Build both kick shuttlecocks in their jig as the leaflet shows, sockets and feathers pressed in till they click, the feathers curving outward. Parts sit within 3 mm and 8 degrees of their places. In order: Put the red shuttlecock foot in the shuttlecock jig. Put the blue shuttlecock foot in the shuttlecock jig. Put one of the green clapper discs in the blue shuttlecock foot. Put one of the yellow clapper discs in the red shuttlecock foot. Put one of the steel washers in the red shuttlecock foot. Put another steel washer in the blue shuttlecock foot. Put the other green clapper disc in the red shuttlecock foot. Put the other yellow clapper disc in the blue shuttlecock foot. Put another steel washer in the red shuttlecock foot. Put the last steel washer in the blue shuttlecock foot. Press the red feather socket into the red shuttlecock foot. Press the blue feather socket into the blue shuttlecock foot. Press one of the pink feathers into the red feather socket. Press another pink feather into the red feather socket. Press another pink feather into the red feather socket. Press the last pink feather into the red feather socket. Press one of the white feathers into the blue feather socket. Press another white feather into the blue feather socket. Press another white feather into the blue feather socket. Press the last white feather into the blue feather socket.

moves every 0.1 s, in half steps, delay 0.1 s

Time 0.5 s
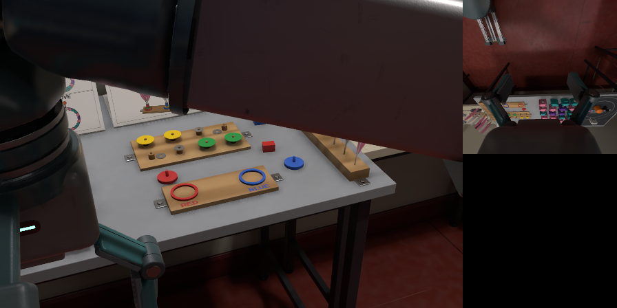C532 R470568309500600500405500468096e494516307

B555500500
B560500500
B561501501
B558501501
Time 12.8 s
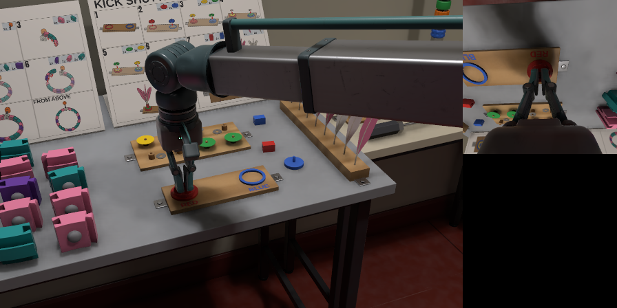C532 R474639447499600500405499467004e494577433

R498502499
R499500497
hold
R501500498
R503500499
hold
R504500501
R502500501
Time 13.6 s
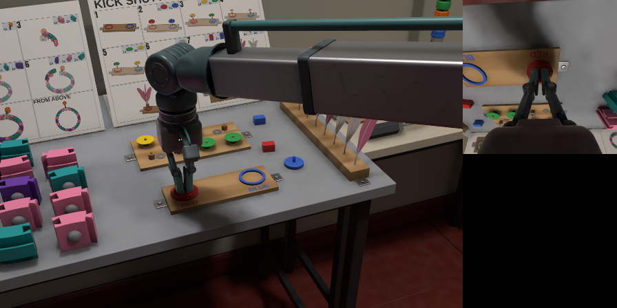C532 R474639447499600500405499467004e494578433

hold
hold
R500498500500500500510
hold
hold
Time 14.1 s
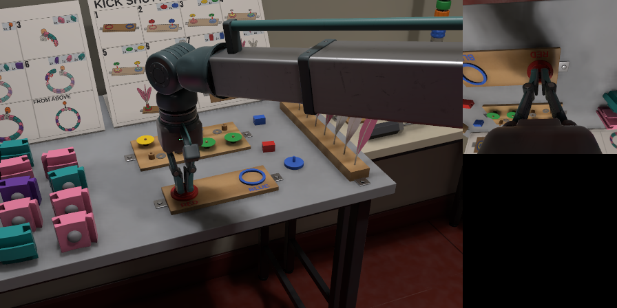C532 R474639447499600500405499467005e494577433

R498500499
R498500499
R498490499
R502478501500500500506
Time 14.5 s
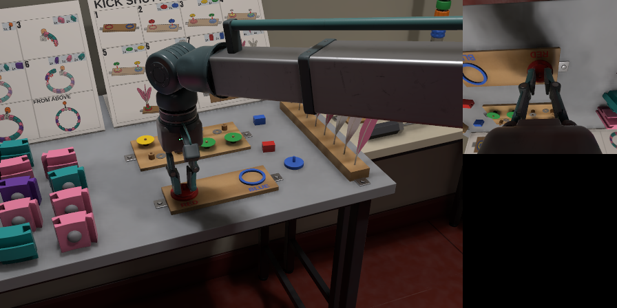C532 R474639447499600500405499467016e494577433

R514460507
R531448514
R564444530
R593446543
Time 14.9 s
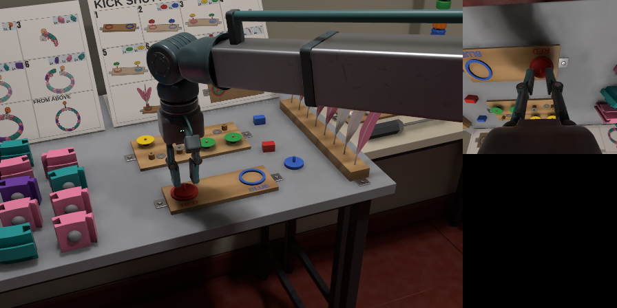C532 R476634448499600500405499467022e496573433

R618452557501500498500
R631460561
R636482563
R636502563
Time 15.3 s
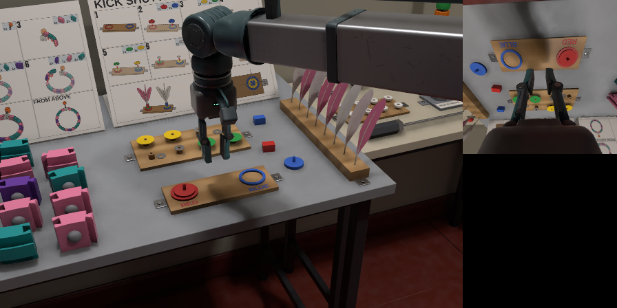C532 R492626456500600500405500467022e511566439

R636526565
R634542565
R621552558
R603552549
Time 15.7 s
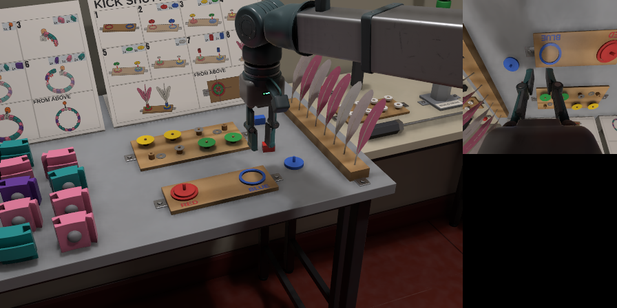C532 R513628466500600500405500467022e530568447

R573544533
R542536520
R520522510
hold
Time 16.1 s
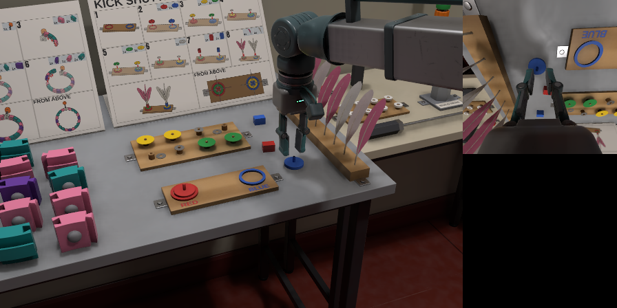C532 R527635472500600500406500467022e542574453

hold
hold
hold
R500508500
R498518499
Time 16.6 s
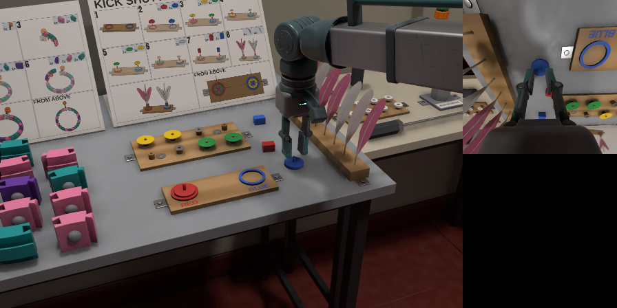C532 R528637473500600500405500467022e542575453

R498526499
R498526499
R500520500
R500510500
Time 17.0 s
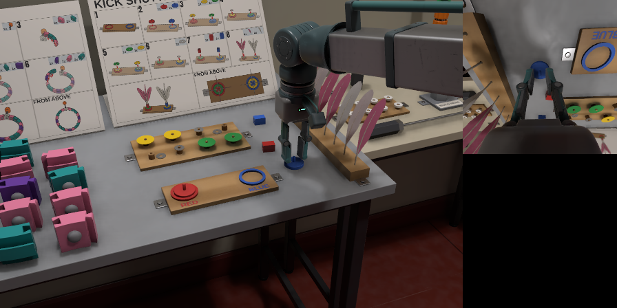C532 R528640473500600500405500467022e542579453

hold
R500500500498500499478
hold
R500500500
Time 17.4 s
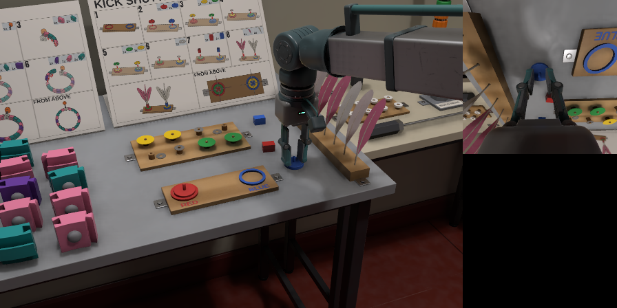C532 R528641473500600500405500467022e542579453

hold
hold
hold
hold
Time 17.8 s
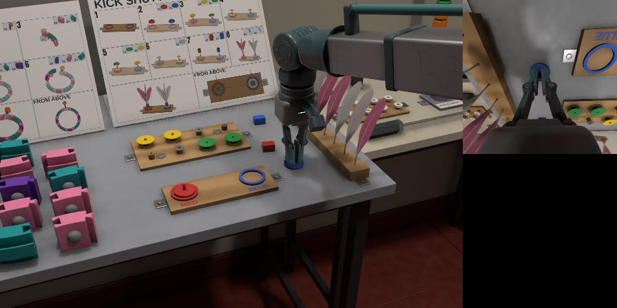C532 R528641473500600499405500467005e542579453

hold
hold
R500494500
R498486499
R492474493
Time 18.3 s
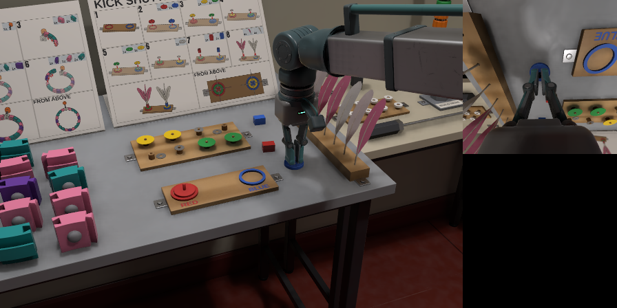C532 R528641473500600499405500467004e542579453

R478466485
R451462467
R423466450
R404474437
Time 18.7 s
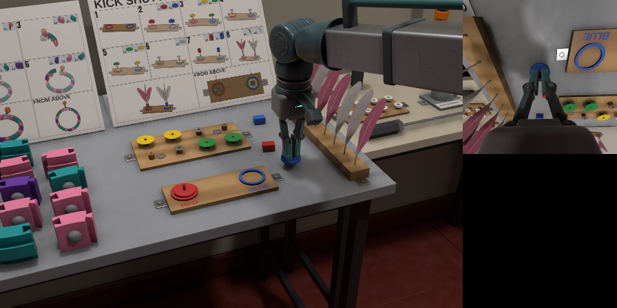C532 R523636470500600499405500467004e537574450

R398484435
R418494446
R442502461
R468504477
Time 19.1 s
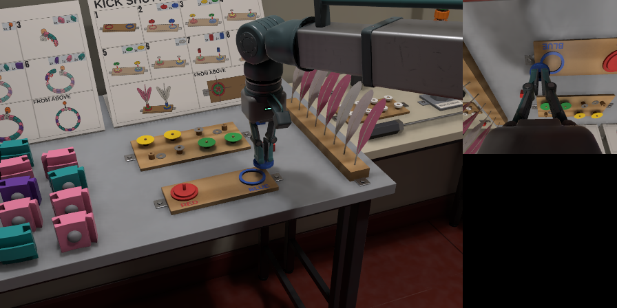C532 R509633460501600500406501467004e525572442

hold
hold
hold
hold
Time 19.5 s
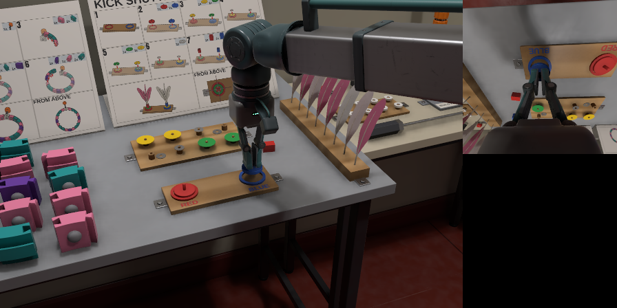C532 R506634458500600499405500467004e523573441

R501504503
R501508503
R501516503
R500522500
R500524500
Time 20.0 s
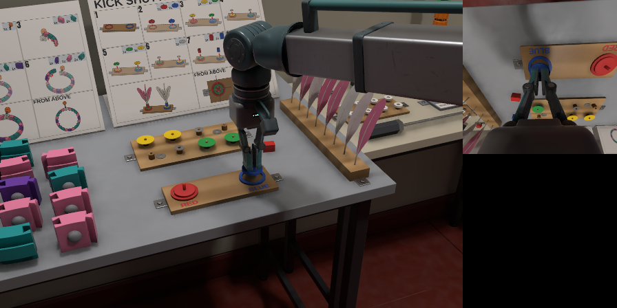C532 R506635459500600499405500467004e523574441

R500522500
R500516500
hold
hold
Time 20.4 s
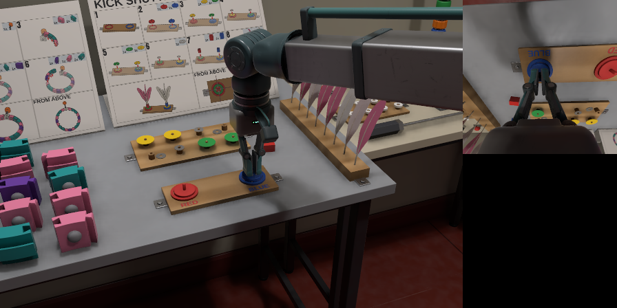C532 R506638459500600499405500467004e523577442

hold
hold
R500500500500500500510
hold
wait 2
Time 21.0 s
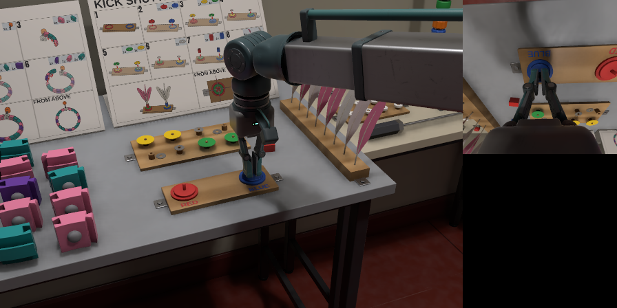C532 R506639459500600499405500467009e523577441

hold
hold
R500496500
R500490500
R497480507500500500531
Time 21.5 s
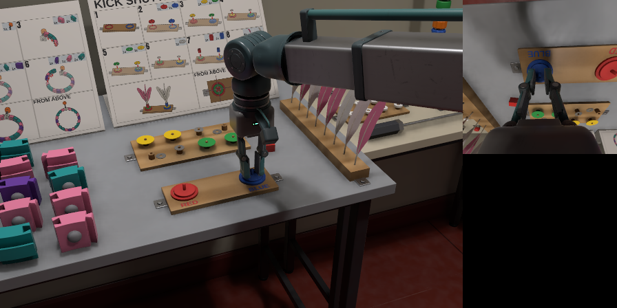C532 R506638459500600499405500467016e523577441

R494472521
R488472549
R479480586
R469492617502500501500
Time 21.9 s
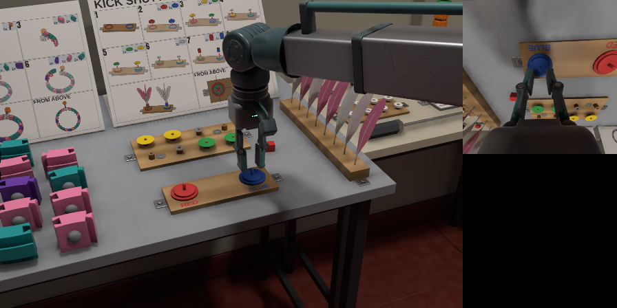C532 R505635463500600499405500467035e521573447

R464502638
R466514639
R468522627
R476526598
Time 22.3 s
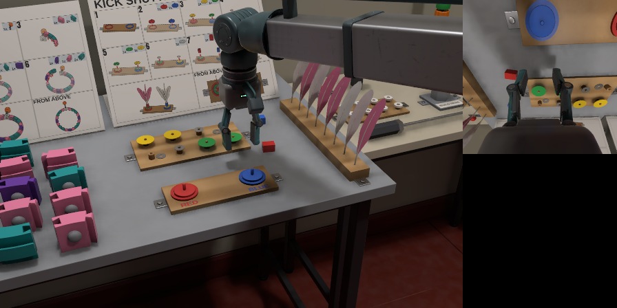C532 R500634481500600500405500467047e517574462

R483526562
R493520531
R498512512
hold
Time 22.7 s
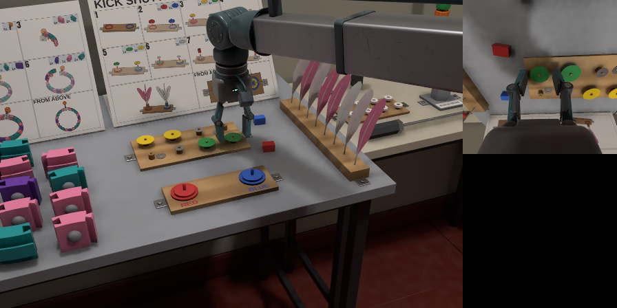C532 R497638493500600500406500467047e513577474

hold
hold
R500500500500500500485
hold
hold
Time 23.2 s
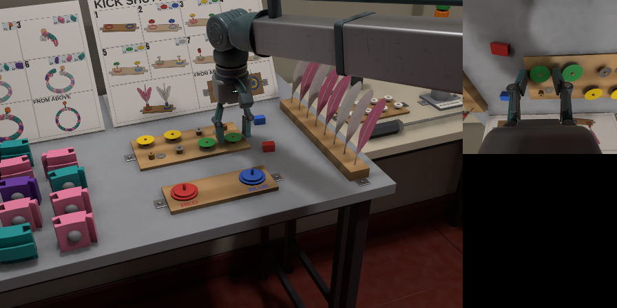C532 R497639494500600500405500467047e513578475

hold
hold
hold
R499498502500500500495
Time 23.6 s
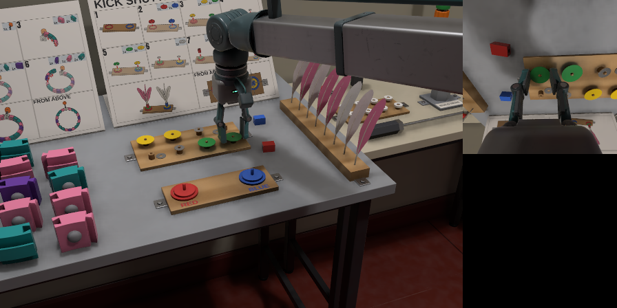C532 R497639494500600500406500467036e513578475

R499490502
R500478500
R501458498
R504444489
R509444465
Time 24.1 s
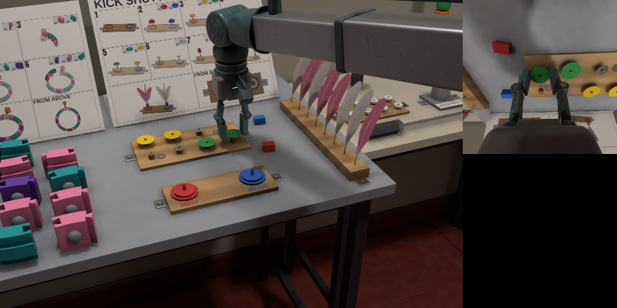C532 R497635494500600500405500467036e513574474

R515452437
R524472407
R528488385
R533504371
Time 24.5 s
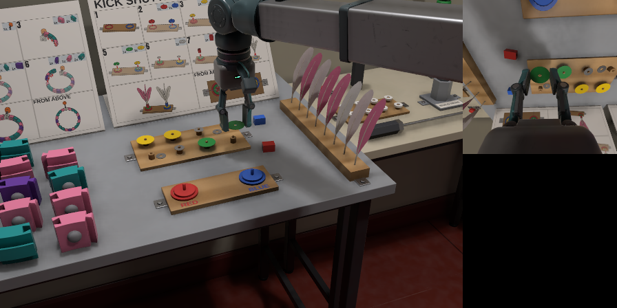C532 R500628484500600500405500467036e517568462

R533512371
R529522387
R523528408
R515528442
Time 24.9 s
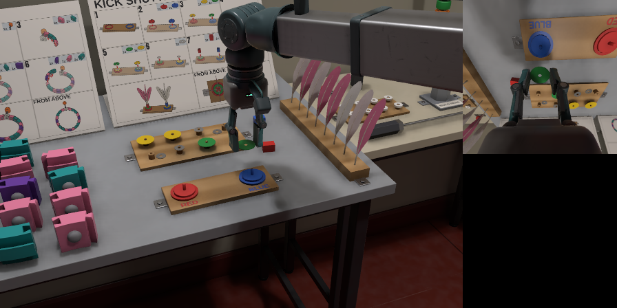C532 R505630464500600500406500467036e522570445

R508524467
hold
R501508496
hold
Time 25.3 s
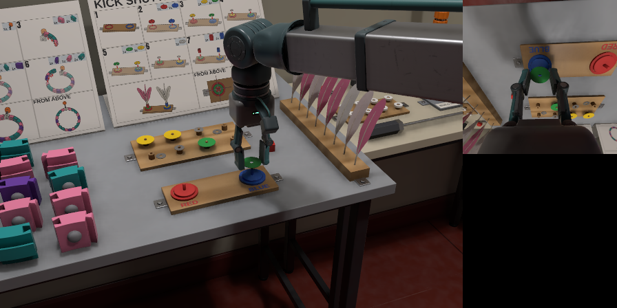C532 R506634459500600500405500467036e523573441

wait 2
R501502498
R501504498
R501514496
R501520498
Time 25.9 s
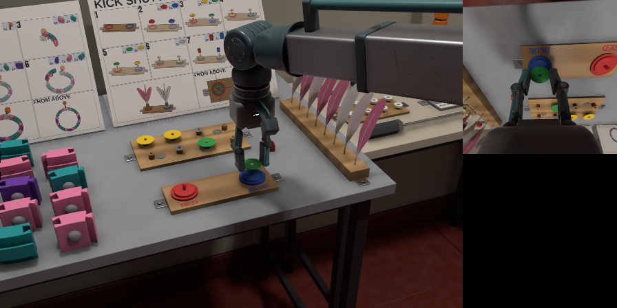C532 R506634458500600500406500467036e523573441

R501526498
R500526500
hold
hold
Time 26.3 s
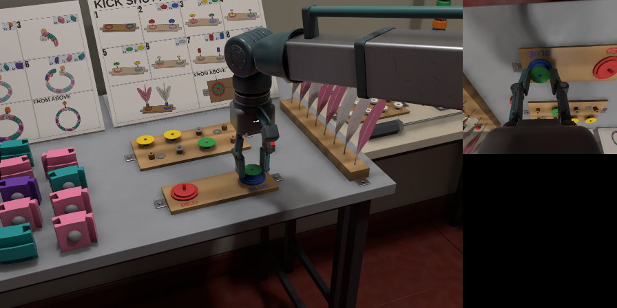C532 R506638458500600500406500467036e523576441

hold
hold
R500500500500500500510
R500500500500500500508
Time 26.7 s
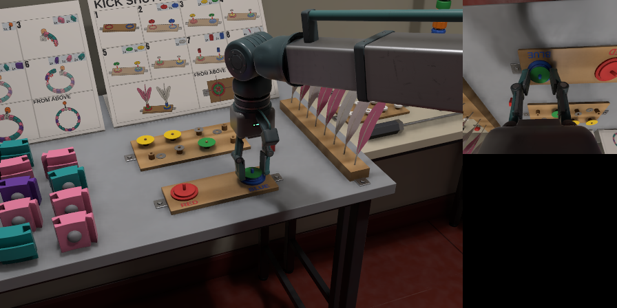C532 R506639458500600500406500467036e523577441

hold
hold
hold
R500494500
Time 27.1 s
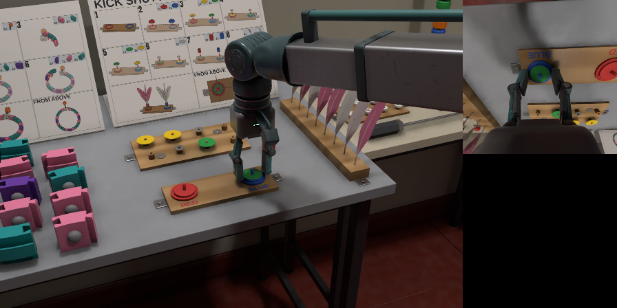C532 R506639458500600500406500467044e524577441

R497486501
R489474507
R473466516
R442462536500500500503
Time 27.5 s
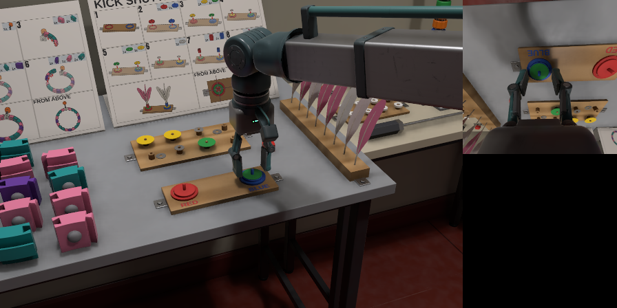C532 R505636459500600500406500467044e523576441

R411464555
R389466570
R376468576
R370468580
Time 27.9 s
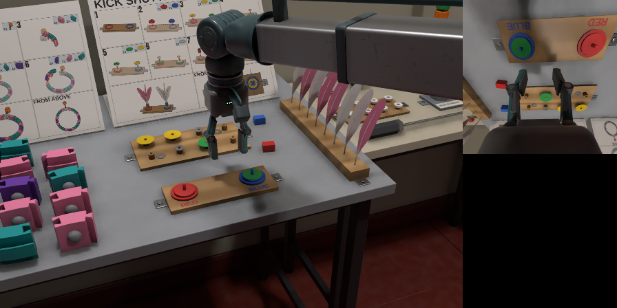C532 R490630469500600500405500467047e507570451

R368470579
R370478580
R373488579
R376512576
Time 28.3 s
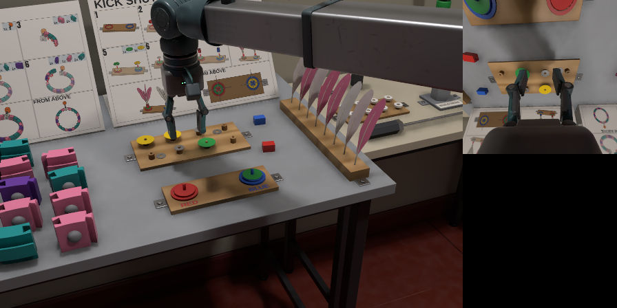C532 R469626481500600500406500467047e487567464

R384538572
R401560559
R425570547
R455560528
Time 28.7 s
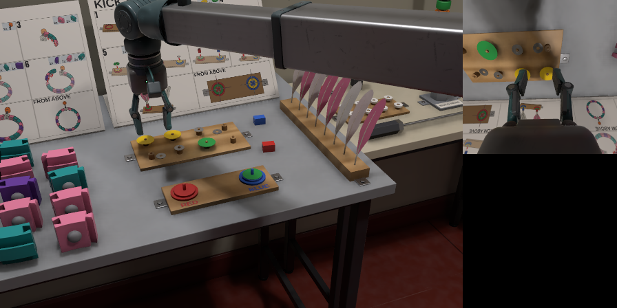C532 R452633491500600500406500467047e471573475

R477544515
R492526505
hold
R500504500
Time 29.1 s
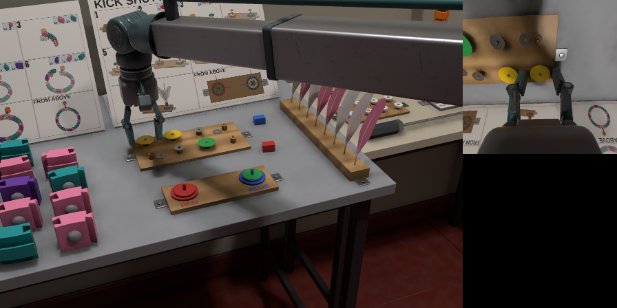C532 R450639493500600500406500467047e468578477

hold
hold
R500500500500500500485
hold
hold
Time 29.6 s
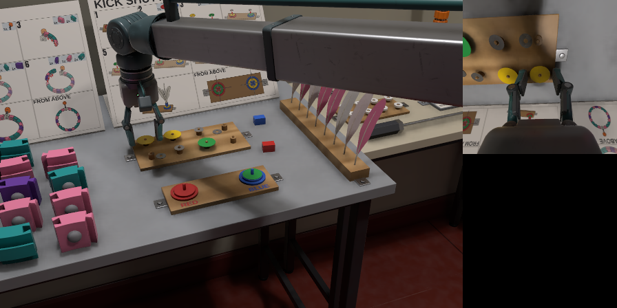C532 R450639493500600500406500467039e468579477

hold
hold
hold
R500492500500500500497
R500480500
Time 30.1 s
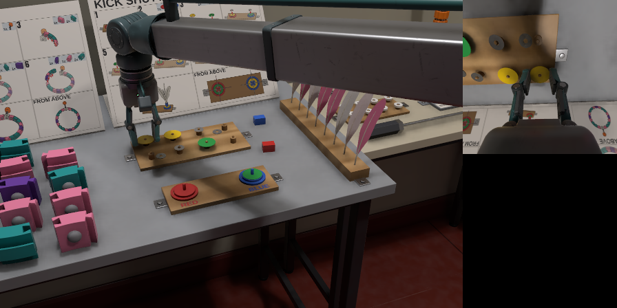C532 R450639493500600500406500467034e468579477

R503462497
R507442488
R519436466
R535444434
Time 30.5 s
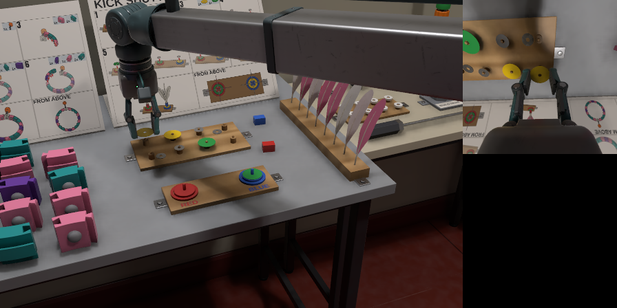C532 R450633492500600500406500467034e468574476

R551460404
R564476379
R571494366
R574510363
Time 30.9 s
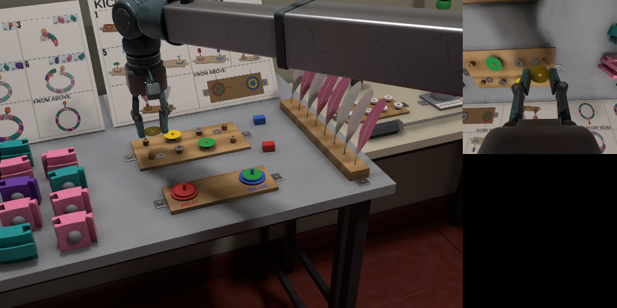C532 R458627477500600500405500467034e476568464

R574526365
R570534370
R558536389
R543532418
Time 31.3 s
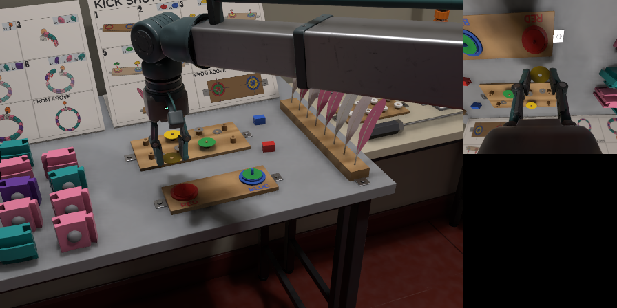C532 R470631454500600500406500467034e490571439

R528524448
hold
R506506489
hold
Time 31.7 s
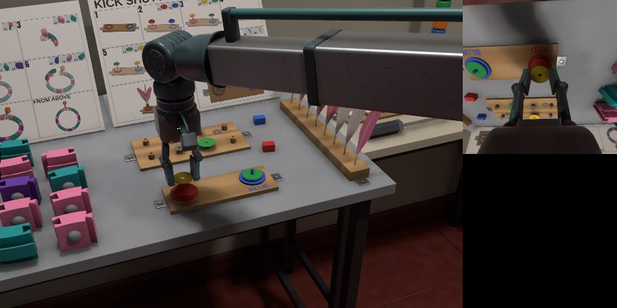C532 R474634448500600500405500467034e494573433

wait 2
R500502500
R501506498
R501514498
R501520498
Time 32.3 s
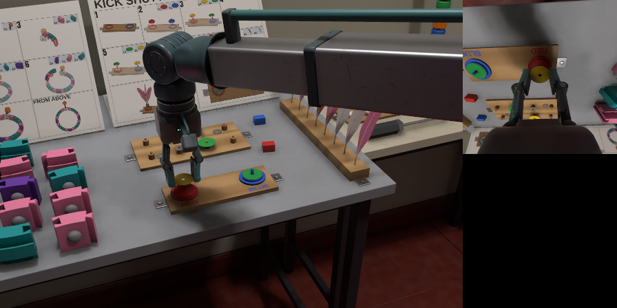C532 R474635447500600500406500467034e494574433

R500524500
R500524500
hold
hold
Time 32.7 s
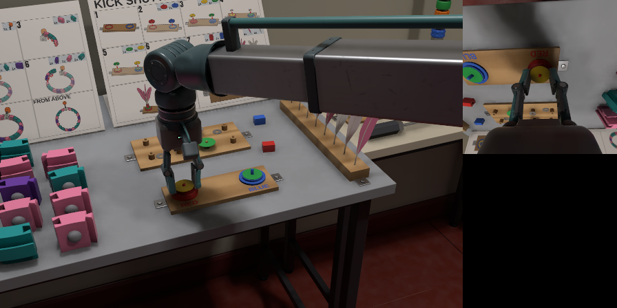C532 R474639447500600500406500467034e494577433

hold
hold
R500502500500500500508
hold
hold
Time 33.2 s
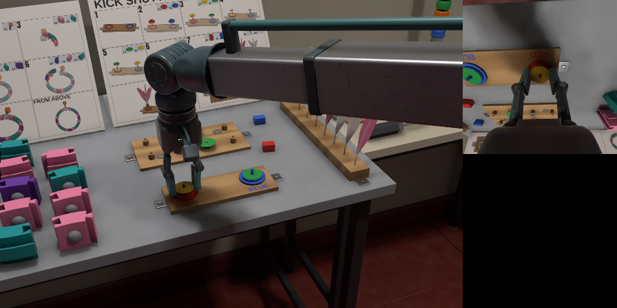C532 R474639447500600500406500467038e494578433

R500500500
R500498500
R500492500
R501484503
R499476515
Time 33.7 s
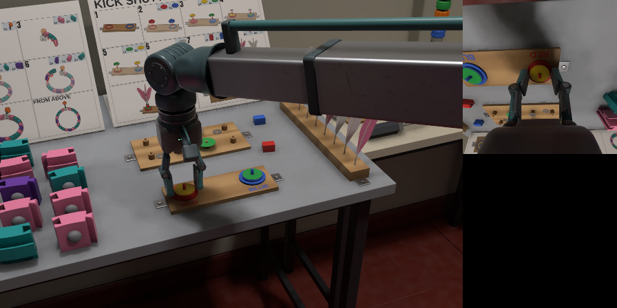C532 R474638447500600500406500467043e494577433

R496472535
R489476570
R484484605500500500487
R480496633
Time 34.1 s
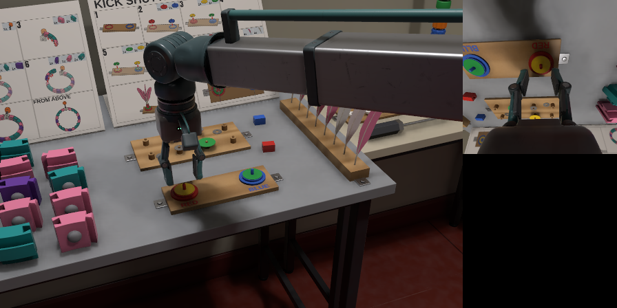C532 R474635452500600500406500467042e493574437

R477506647
R478516639
R483524622
R488526583
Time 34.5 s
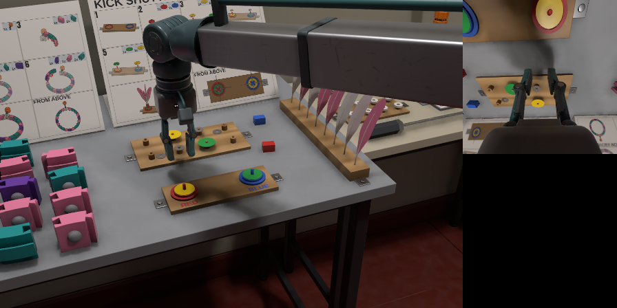C532 R470635476500600500406500467029e488575461

R495524549
R496516522
R499510508
hold
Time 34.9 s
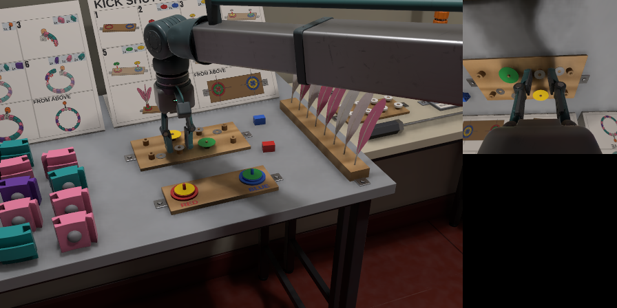C532 R469639484500600500406500467029e487578467

hold
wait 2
R500500500500500500487
hold
hold
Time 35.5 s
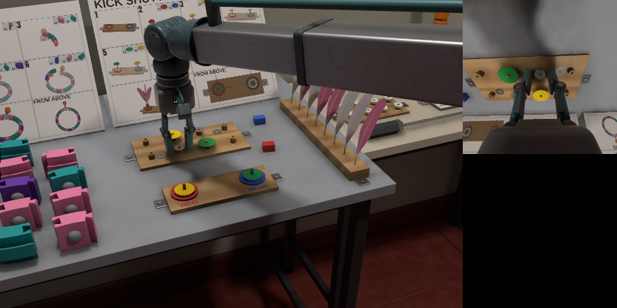C532 R469639484500600500406500467029e487578467

hold
hold
hold
R500492500500500500496
R500480500
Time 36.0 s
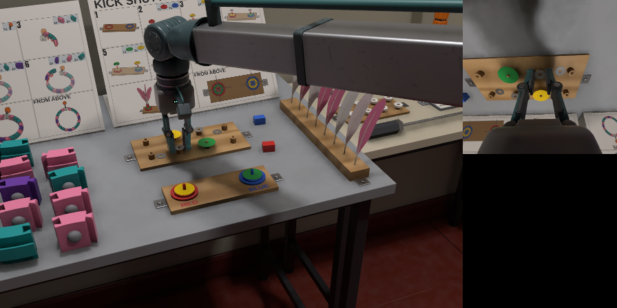C532 R469639484500600500406500467020e487578467

R501460496
R502440488
R504432465
R510436433
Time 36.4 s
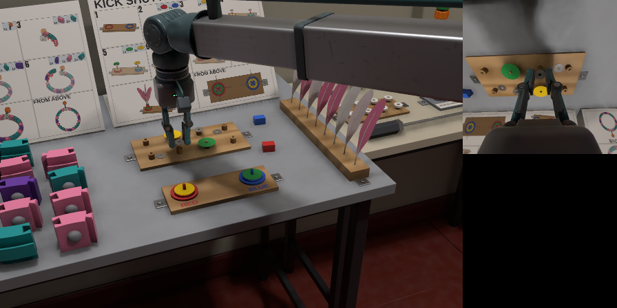C532 R469633483500600500406500467020e487571466

R514462399
R519492375
R521518363
R521536363
